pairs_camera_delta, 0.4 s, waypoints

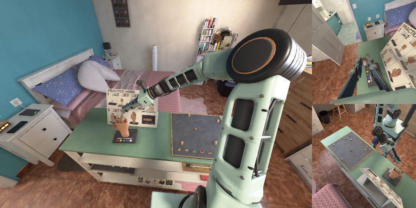R -180 27 620, -83 43 35, 0 -62 79, 15. Base. Camera 1543, 0 -76 -65

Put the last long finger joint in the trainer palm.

position x=-45 y=-4 z=+13 rotation rx=+2.3 ry=-2.8 rz=+3.9 grip=-15 | base forward=+0 left=+0 turn_left=+0.0
